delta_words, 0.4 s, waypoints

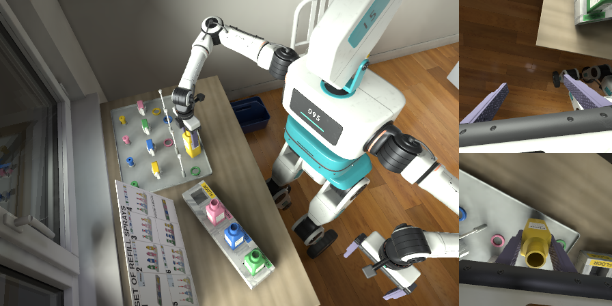R -187 1067 792, 0 100 0, 61 0 -79, 54. L 366 915 207, 0 100 0, -60 0 80, 128. Base. Camera 1168, -2 83 56, 100 2 0

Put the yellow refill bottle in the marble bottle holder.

R up 81 near 1 tipaway 0 close 10 L right 0 B500500500
